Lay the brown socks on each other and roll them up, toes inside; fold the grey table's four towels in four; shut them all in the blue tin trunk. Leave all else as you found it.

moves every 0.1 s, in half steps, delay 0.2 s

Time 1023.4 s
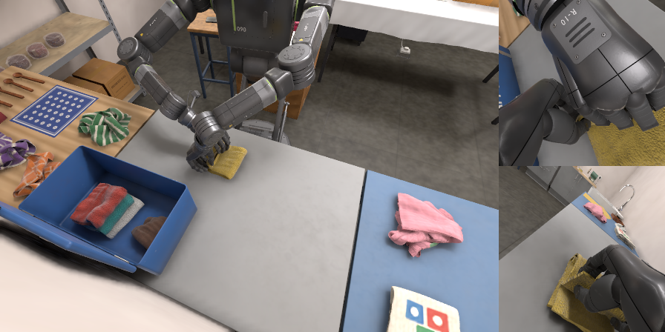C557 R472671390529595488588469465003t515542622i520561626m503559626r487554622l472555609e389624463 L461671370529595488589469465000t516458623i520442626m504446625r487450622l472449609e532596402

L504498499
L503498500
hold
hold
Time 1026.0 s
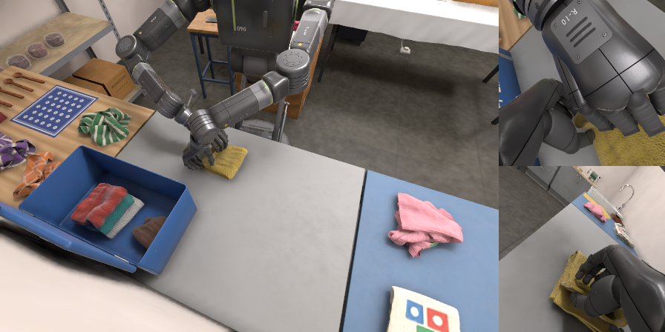C557 R469670392529595488588469465021t515530624i521566625m504566625r488562621l472563609e387623465 L458670371529595488589469465030t515476624i521430625m504431625r487430622l472428609e529601404

R487474506 L490474506e490496503
R492472507 L492470507
R495468507t500498500i500501500m500501500r500502500l500502500 L494466505
R494466505t500495500i500504500m500503500r500509500l500509500e490478501 L494464505
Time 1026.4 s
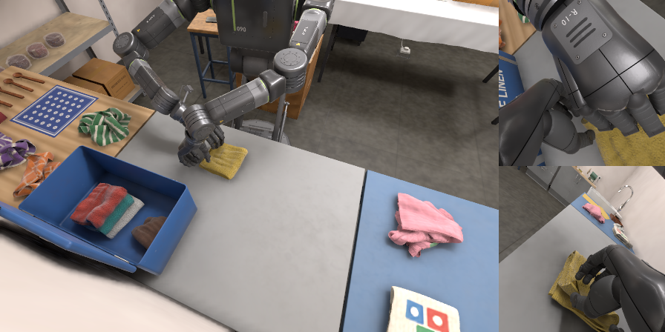C557 R466667393529595488588469465021t515529624i521565625m504566625r488561621l472563609e385621467 L455667372529595488589469465030t515476624i521430625m504431625r487430622l472428609e527601404

R495468504 L497468505
R498476501 L498476504
R500484503 L501484502
hold
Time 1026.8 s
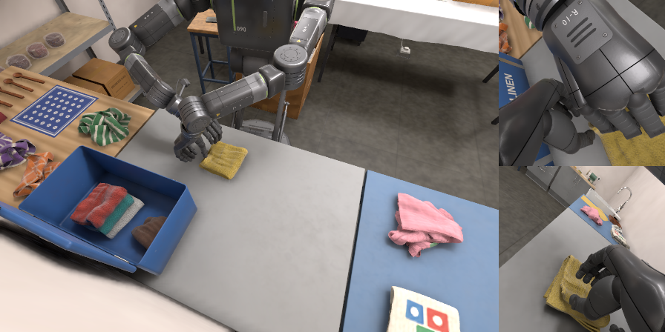C557 R464661394529595488588469465028t515525624i521568625m504568625r488568621l472570609e383618467 L453660373528595488589469465030t515476624i521430625m504431625r487430622l472428609e527598404

R501496502t500500501 L501496502
hold
hold
R503496503501500502500t500499500i500501500m500501501r500501500l500501500 L513494497501498502500
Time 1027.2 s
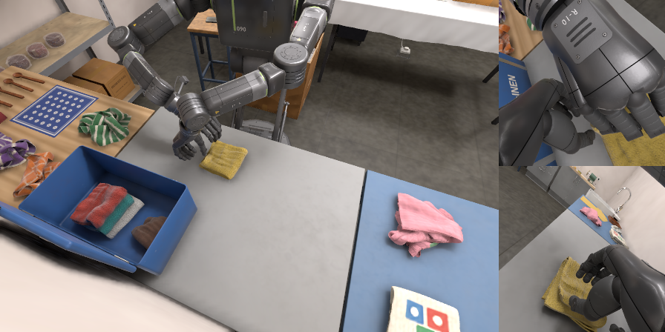C557 R464659394529595488588469465030t515524624i521569625m504569625r488570621l472571609e383617468 L453659373529595488589469465030t515476624i521430625m504431625r487430622l472428609e527597404

R501492504503500503500t500493500i500507500m500507501r500507500l500507500 L523488490501496502500
R501486504502500506500t500488500i500512500m500512500r500512500l500512500 L543482479501492504500
R501482507502500509500 L557476472501488507500
R499480508503500510500 L569472464501484507500
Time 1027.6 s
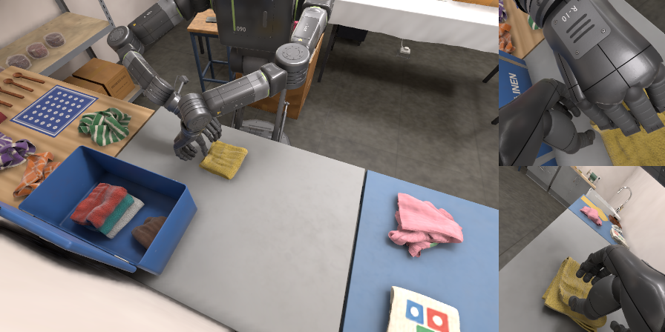C557 R463658394528596490589470465038t515520625i521574625m504573626r488574622l472576609e383616467 L456657372528595490589470467030t515476624i521430625m504431625r487430622l472428609e531597402

R499478508503500510500 L572470464504484507500e572486483
R499478508503498510500 L574470463504482507500e572484486
R501480507503498510500 L573470466502482509500
R503484503503500510500 L576474469501480510500
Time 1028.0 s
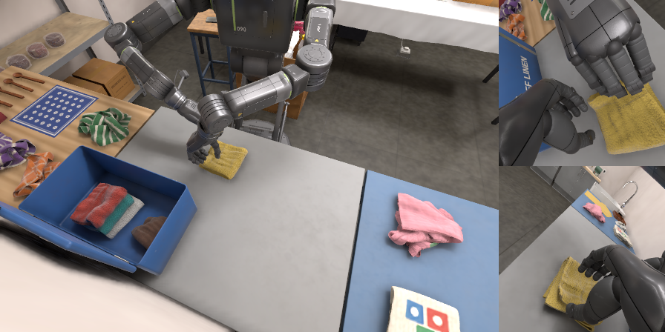C557 R463654395521597492591477464054t515513625i521581625m504581625r488582621l472583609e382612466 L469652365524597494594475476030t515476624i521430625m504431625r487430622l472428609e547594399

R507486496503500510500 L577476473501476510500
R513490491505500512500 L580480479501472510500
R515492484505502512500 L579484485499468511500e594494508
R517496483505502512500 L582486488499466511500e598494516
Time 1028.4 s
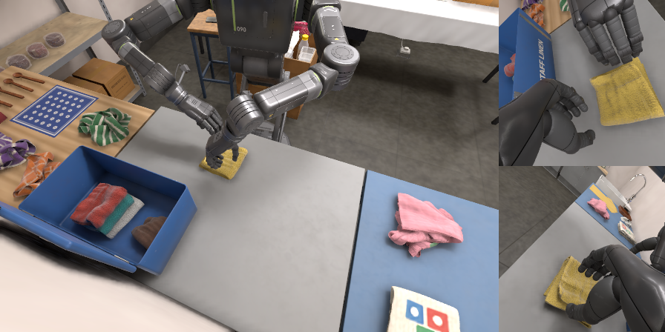C557 R463652396515599494592484464054t515512625i521581625m504581625r488582621l472583609e382609464 L482648359519598497598481488030t515476624i521430625m504431625r487430622l472428609e560594398

R518498482505500512500 L580484489499466511500e595494521
R518498482505500512500 L580484489498466513500e590498525
R516498481505500512500 L580486489498466513500e586498529
R516498481505502512500 L577484492499466514500
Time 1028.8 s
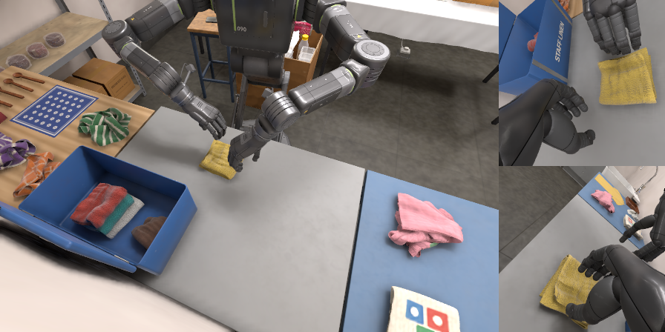C557 R466651392507600497593493463054t515512625i521581625m504581625r488582621l472583609e387607457 L498645356511599500599489511030t515476624i521430625m504431625r487430622l472428609e580592401

R517500483505502512500 L575486496498466513500
R520500480503500513500 L568488499496466511500
R519502479503500513500 L562490505496468511500
R522504476503500510500 L556492510494468511500
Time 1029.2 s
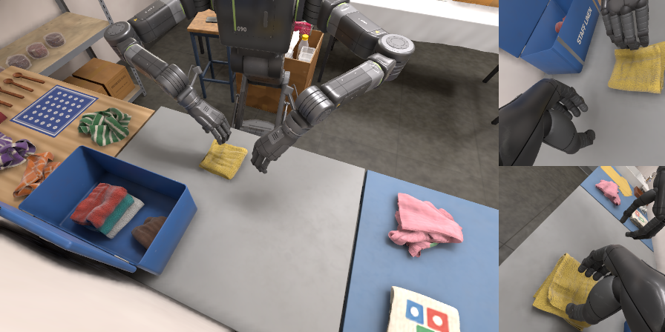C557 R469652388499600501593502462054t515512625i521581625m504581625r488582621l472583609e392604450 L513642354502600499594499535030t515476624i521430625m504431625r487430622l472428609e597592408

R522504476503500510500 L551492514492468512500
R523504478503500510500 L550492518492466512500
R523506478505500512500 L548492519492466512500
R521506479505500512500 L544492517491468511500
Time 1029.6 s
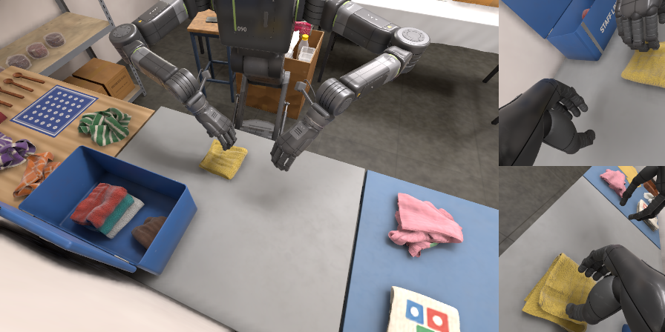C557 R473653383490599504592510462054t515512625i521581625m504581625r488582621l472583609e400603443 L525641355494600495583508556030t515476624i521430625m504431625r487430622l472428609e611592417

R520504480503500510500 L541492514492472509500
R514502485501500507500 L530494511494480508500
R508502491501500504500 L518494508497486505500
R502500496 L505496506497492503500
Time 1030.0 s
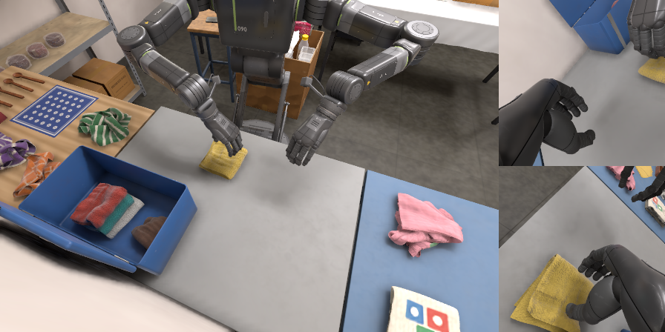C557 R478654378482598508591520463054t515512625i521581625m504581625r488582621l472583609e410601436 L535640358488598486566519573030t515476624i521430625m504431625r487430622l472428609e622593429

hold
L500498503
hold
hold
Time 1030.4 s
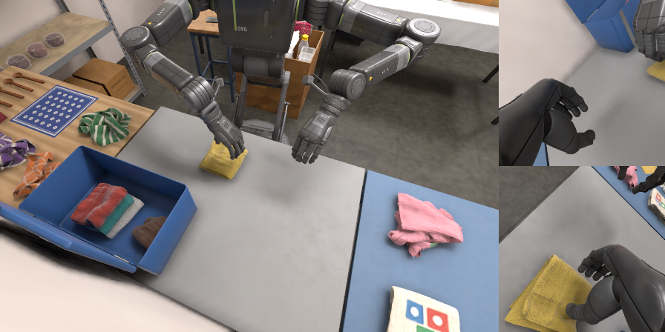C557 R478655377481598508591521463054t515512625i521581625m504581625r488582621l472583609e411601435 L537639359486598483562521576030t515476624i521430625m504431625r487430622l472428609e623593430

hold
hold
R497498503 L496498501
hold
R497498503 L497498503
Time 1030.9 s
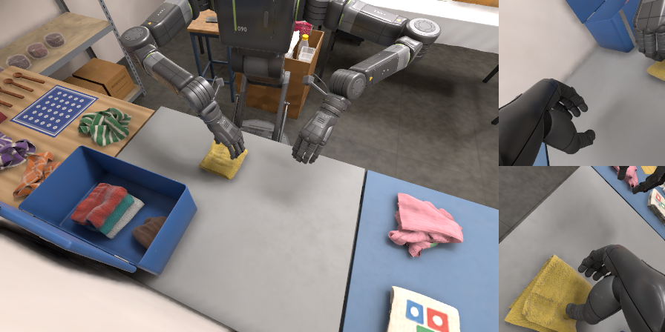C557 R479655377481598508591521463054t515512625i521581625m504581625r488582621l472583609e411601435 L537639359486598484562521576030t515476624i521430625m504431625r487430622l472428609e623593430

hold
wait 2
R503506500t500499500i500501500m500501500r500501500l500501500e505496496
R509516498500502500500 Le499492498
R518530493500504500500l500501500
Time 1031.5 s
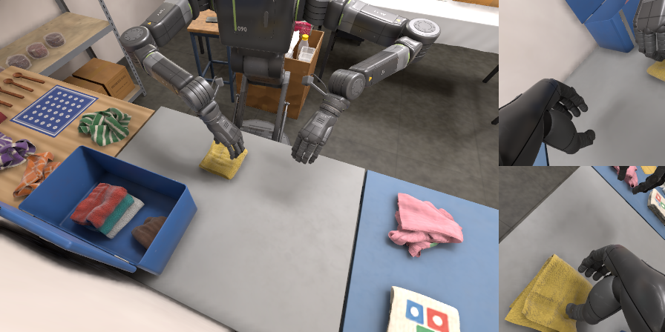C557 R478655377481598508591521463054t515512625i521581625m504581625r488582621l472584609e411601435 L537640359486598484562521576030t515476624i521430625m504431625r487430622l472428609e623593430

R523540490500504500500
R525548489500504500500
R523544490499504498500
R515538495499504498500
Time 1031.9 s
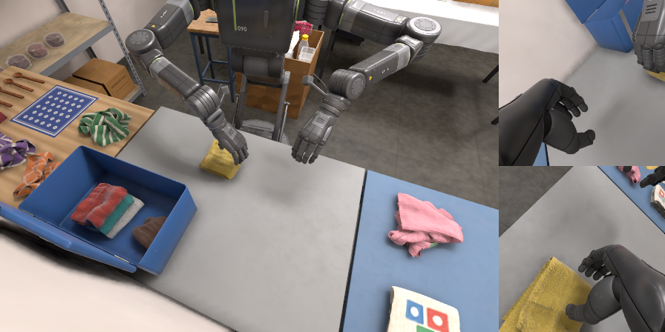C557 R482662375481598509590521461055t515512625i521582625m504582625r488583621l472585609e414603434 L537639359486598483562521576030t515476624i521430625m504431625r487430622l472428609e623592430

R506528498
R501524502
R501520502
R498520501
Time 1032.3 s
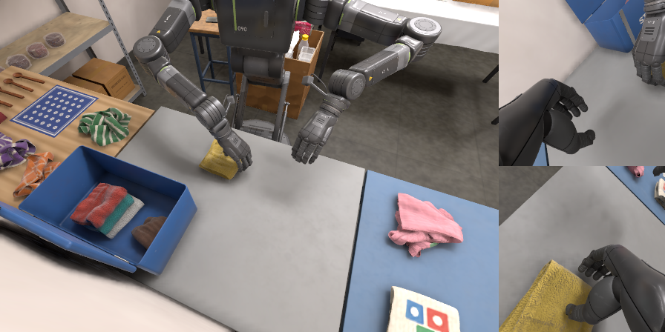C557 R485670374482598509589521459055t515512625i521582625m504582625r488583621l472585609e419608433 L537639359486598483562521576030t515476624i521430625m504431625r487430622l472428609e623592430

R498518501
R497514503
R500508503
hold
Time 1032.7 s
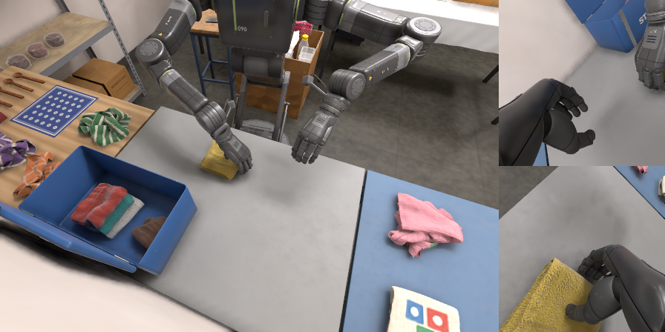C557 R485674374481598509589521459055t515512625i521582625m504582625r488583621l472585609e419610433 L537640359486598484562521576030t515476624i521430625m504431625r487430622l472428609e623592430

R500500503
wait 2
R497498503500500503500t500502500i500499500r500495500l500495500
R495498504501500504500t501507499i500496500m500498500r500494500l500494500
R494498505501500504500t501516498i500492499m500496499l500495500
R493500504501500504500t501517497i500491499m500494499r500497500l500497500
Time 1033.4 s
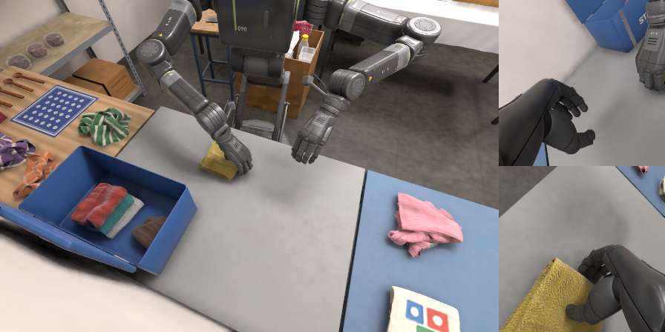C557 R485675374481598509589521459055t515512625i521582625m504582625r488582621l472583609e420611433 L537640359486598484562521576030t515476624i521430625m504431625r487430622l472428609e623592430

R494498502502500506500t501521496i500488499m500492499r500496500l500496500
R495498504t501517496i500489499m500492500r500494500l500494500
R495498504502500506500t501510498i500492499m500493500r500493500l500493500
R495498504502500506500t500502500m500495500r500493500l500493500
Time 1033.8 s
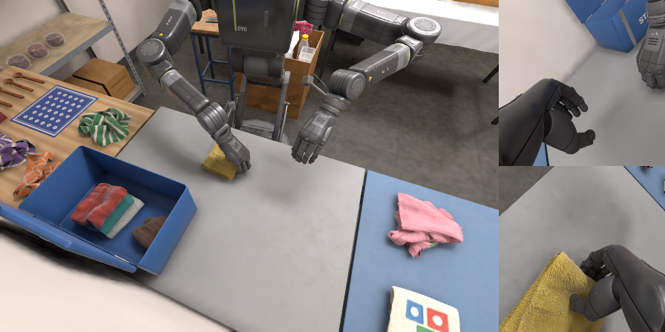C557 R484675374477597510588525460029t516529622i521571624m504575624r488576621l472577609e420610433 L537640359486598484562521576030t515476624i521430625m504431625r487430622l472428609e623592430

R495498504502500506500t500498501i500498500r500494500l500494500
R495498504504500507500t500497501m500498500r500495500
R495498504504500507500t500496502i500500501r500499500l500499500
R495498504504500507500t499492502i500502501m500500501r500503500l500504500
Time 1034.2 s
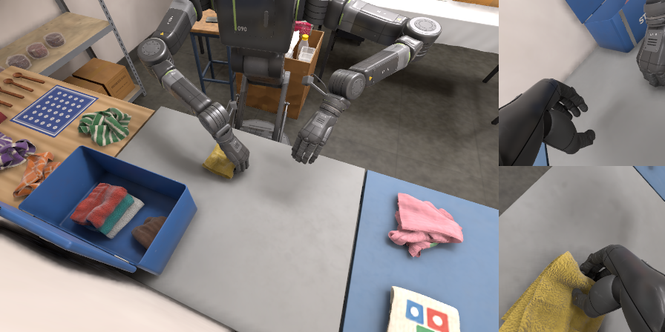C557 R483675375474596512587529460017t516535622i521566624m504568624r488567621l472568609e421609432 L537640359486598484562521576030t515476624i521430625m504431625r487430622l472428609e623592430

R495498504505500509500t499498501i500501500r500499500l500499500
R497496503505500512500t500505499i500497499m500499500r500497500l500497500
R497496503505500512500t501510498i500495499m500498499
R497498503505500512500t501512497i500494499m500497499
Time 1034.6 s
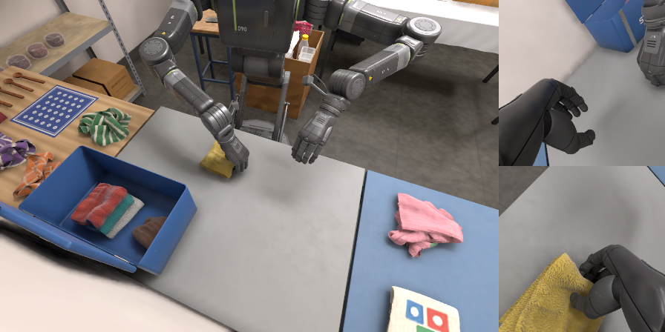C557 R482675375467593516585536461024t515529624i521567625m504568625r488566622l472568609e425607430 L537639359486598483562521576030t515476624i521430625m504431625r487430622l472428609e623592430

R497498503506500513500t501515495i500492498m500496499r500499500
R497498503507500515500t501515495i500491498m500495499r500498500l501499500
R498498501507500518500t501515494i500490497m500495499l501498500
R497498503509500519500t501516494m500495499r500498500l500498500
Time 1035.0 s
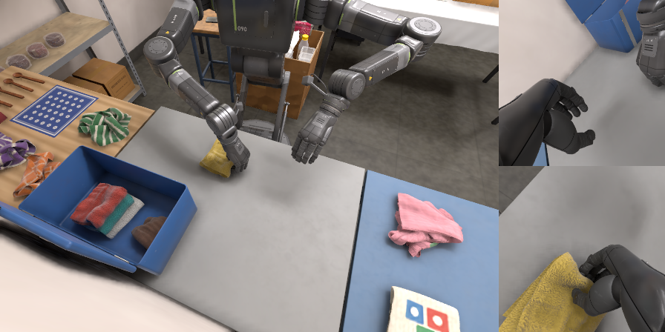C557 R482674375459589519581545463012t516537622i521563624m504565624r488563622l472565609e430606429 L537639359486598483562521576030t515476624i521430625m504431625r487430622l472428609e623592430

R498496504507500518500t502517493i499490497m500495499r500498500l500498500
R500496503506500513500i499490497r500498500l500498500
R498498501506500513500t502518493i499489497m500495499r500498500
R498498501507500515500
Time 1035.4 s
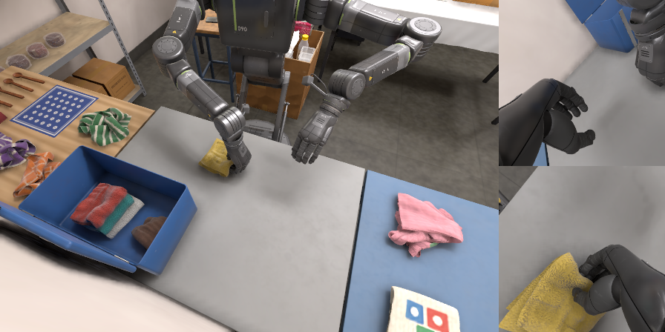C557 R481674376450583524575556465009t516538622i521562624m504563624r488561622l472563609e436605427 L537640359486598484562521576030t515476624i521430625m504431625r487430622l472428609e623592430

R500498503i500489497m500495499r500498500l500499500e529506496
R500498503501500504500t502520492i500488497m500494498r500498500l500498500e513508500
hold
Rr500498500
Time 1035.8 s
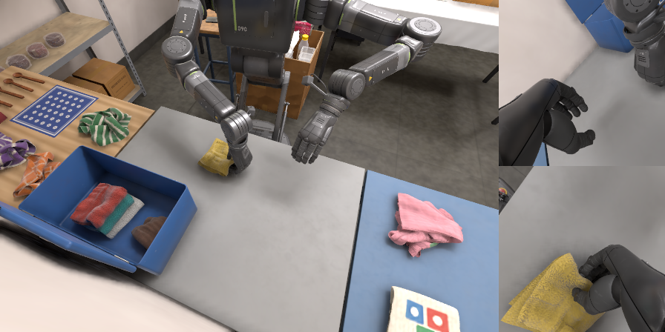C557 R481674376443577527570563468009t516538623i521561624m504562624r488559622l473561609e442605426 L537640359486598484562521576030t515476624i521430625m504431625r487430622l472428609e623592430

Rt502521491i499488496m501494498l500499500
Rl500499500
hold
Rl500499500
Rt502522491
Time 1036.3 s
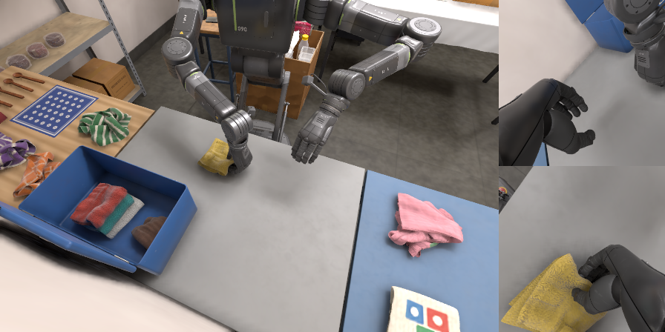C557 R481674376442577527570564468008t516537623i520560625m504561624r488557622l472559609e442605426 L537639359486598483562521576030t515476624i521430625m504431625r487430622l472428609e623592430

R500496503
R500494503i500487496m500494498r500499500
R497488503
R495484504499500498500
R495480504m500493498r500498499l500499500
R494478502499498498500
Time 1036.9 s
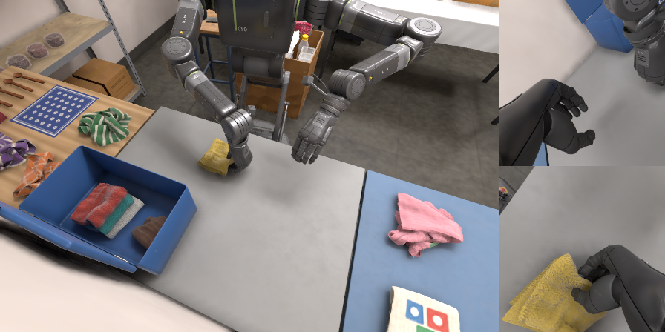C557 R481672376443577527570563468008t516537623i521560625m504561625r488557622l472558609e441605426 L537640359486598484562521576030t515476624i521430625m504431625r487430622l472428609e623592430

R494474502499498498500t502523491
R493470504500498497500i500487495r500499500
R488466505t502523490i500486495
R485462505499500498500t502523490m500493497r500498500l500499500
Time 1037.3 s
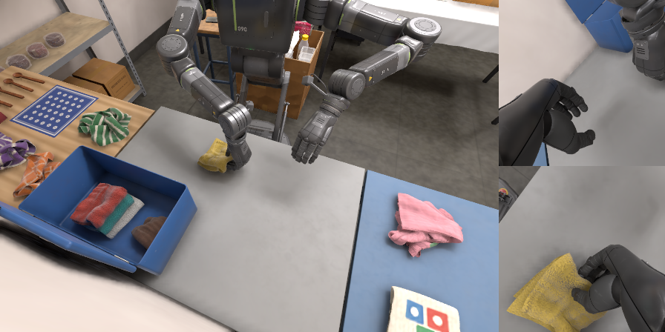C557 R480668376443578526572562468008t516537624i521560625m504561625r487556622l472557609e438602426 L537640359486598484562521576030t515476624i521430625m504431625r487430622l472428609e623592430

R485460505497500497500
R483458504
R483458504500498497500
R483458504
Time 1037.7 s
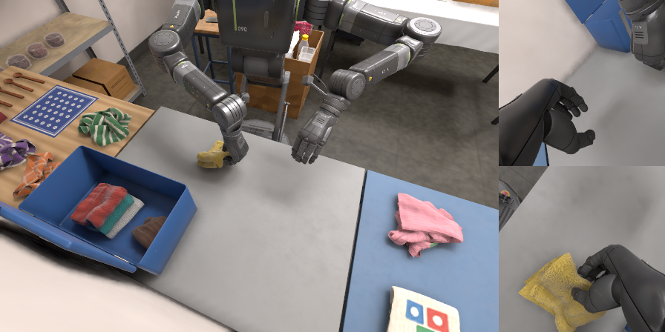C557 R477660376445580524573560468008t517538624i522560625m503561625r487555622l472556609e433599427 L537639359486598484562521576030t515476624i521430625m504431625r487430622l472428609e623592430

R483458504499498498500
R481456506499498498500e477472504
R478452505499498496500
R477448504
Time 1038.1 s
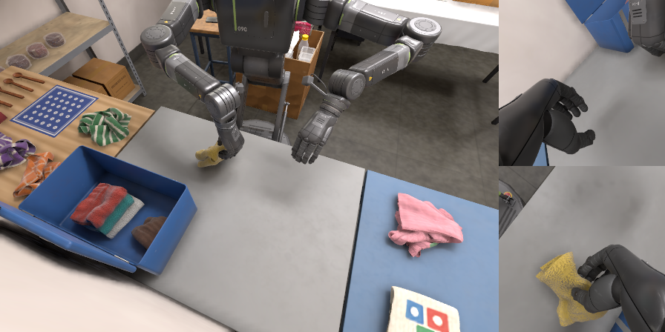C557 R474652377445581523574559468008t517538624i522560625m503561625r487555622l472556609e428595427 L537640359486598484562521576030t515476624i521430625m504431625r487430622l472428609e623592430

R477446504499500496500
R477446504499500496500
R475446505499498496500
R475446505
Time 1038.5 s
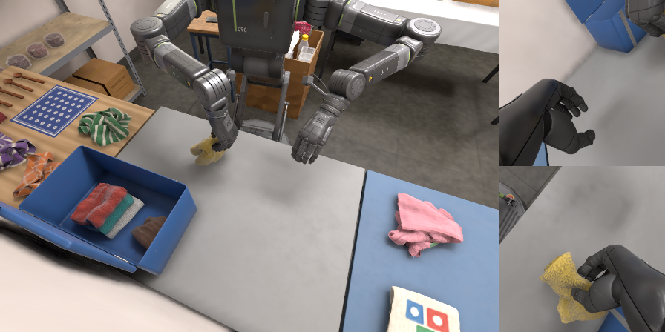C557 R470643377448582522576557468008t517538624i522561625m503561625r487555622l472556609e424591428 L537639359486598484562521576030t515476624i521430625m504431625r487430622l472428609e623592430

R475448505497498497500
R475446505497498497500
R475446505499498496500
R474446504e487472509
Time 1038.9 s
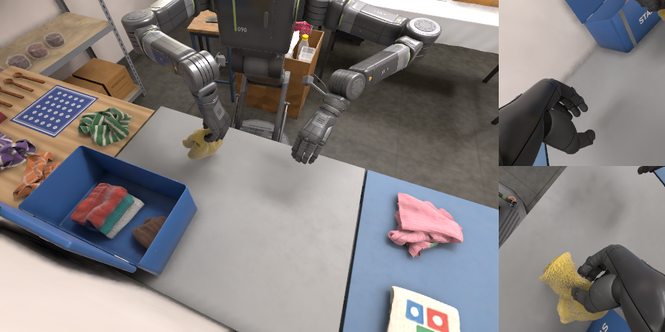C557 R465631378449584520578554469008t517538624i522561625m503561625r487555622l472556609e419585430 L537640359486598484562521576030t515476624i521430625m504431625r487430622l472428609e623592430

R473448502499498496500e485470510
R471450504
R466452503497500497500
R462456501497500497500
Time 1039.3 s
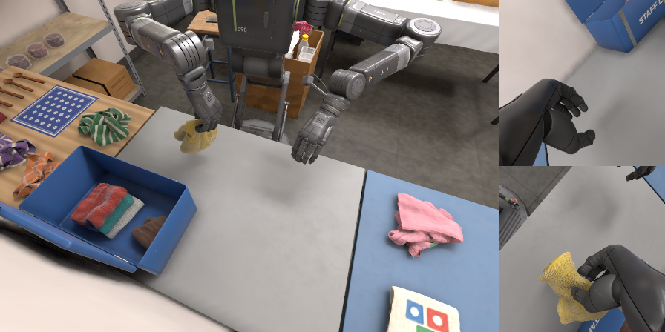C557 R459621378451585519580552469008t517538623i522561625m503561625r487555622l472556609e415580432 L537639359486598483562521576030t515476624i521430625m504431625r487430622l472428609e623592430

R457458500499500496500
R457460500
R456460498499500496500
R455460499
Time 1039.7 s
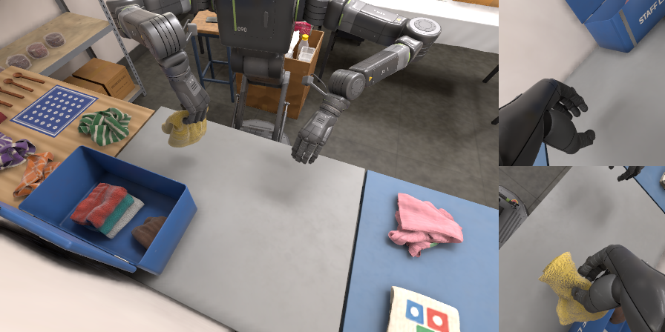C557 R452613377454587519581550469008t517538623i522561626m503561625r487555622l472556609e412577435 L537640359486598484562521576030t515476624i521430625m504431625r487430622l472428609e623592430

R457464500497500497500
R463468500
R472474501499500498500
R480482501
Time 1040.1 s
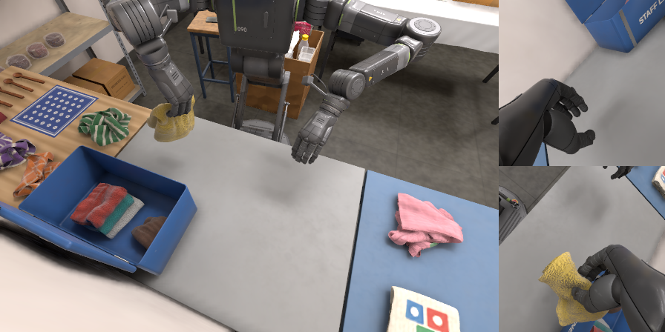C557 R443606377455588518582548468008t517538623i522561626m503561625r487555622l472556609e408574437 L537640359486598484562521576030t515476624i521430625m504431625r487430622l472428609e623592430

R489490502
R494494502
hold
hold
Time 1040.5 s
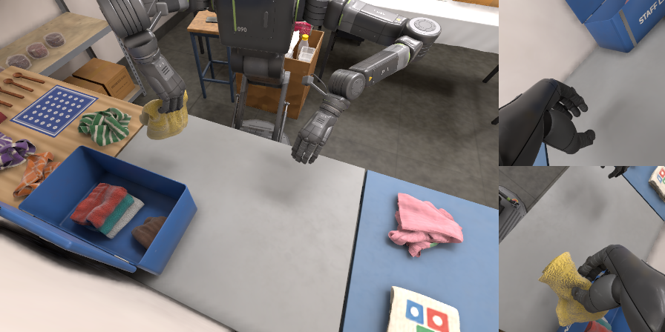C557 R441604376456588517582548468008t517538623i522561626m503561625r487555622l472556609e408573438 L537640359486598484562521576030t515476624i521430625m504431625r487430622l472428609e623592430

hold
hold
hold
hold
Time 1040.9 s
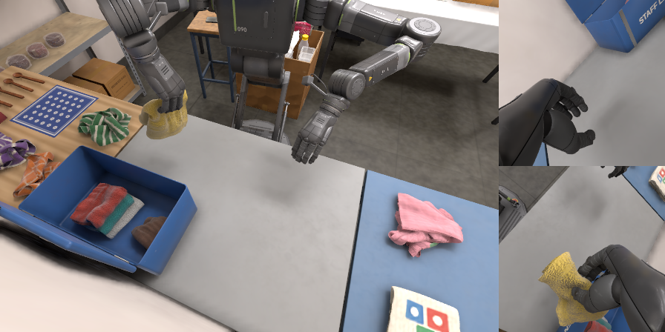C557 R441604376456588517582548468008t517538623i522561626m503561625r487555622l472556609e408573438 L537640359486598484562521576030t515476624i521430625m504431625r487430622l472428609e623592430

hold
B504500500
R498498501499500498500 B513500500
B525499500
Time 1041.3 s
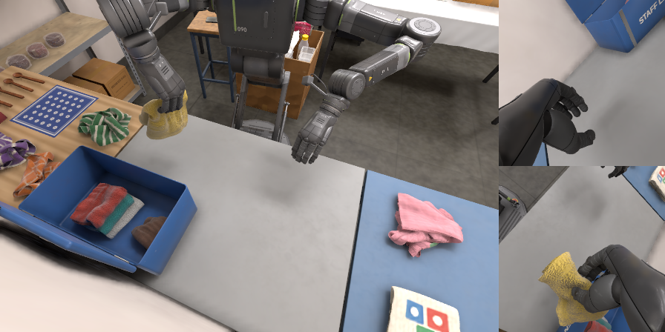C557 R441603376456588517582548468008t517538623i522561626m503561625r487555622l472556609e408573437 L537639358486598483562521576030t515476624i521430625m504431625r487430622l472428609e623592429

L496502495502500499500 B537499500
Rm501492497 B546499500
R495504494 B552498500
B553498500
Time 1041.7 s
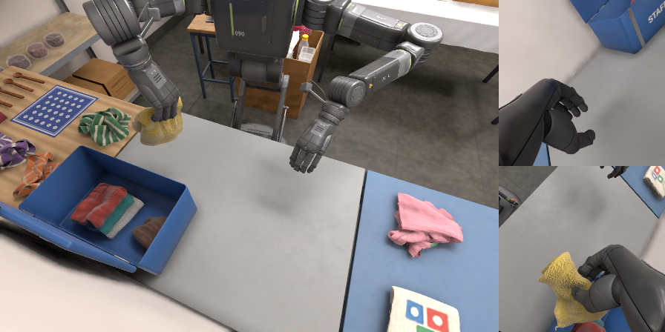C557 R438603365456588517582547468008t517538623i522561626m503561625r487555622l472556609e406573428 L534639348487598483562521576030t515476624i521430625m504431625r487430622l472428609e620592420

B552499500
B546499500
B537499500
B527499500
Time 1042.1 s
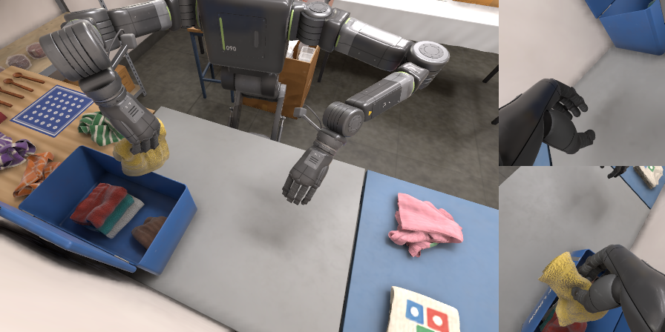C557 R431604342456588517582547468008t517538623i522561626m504561626r487555622l472556609e399573406 L527640324487598484562521576030t515476624i521430625m504431625r487430622l472428609e614592398

B515500500
hold
hold
hold
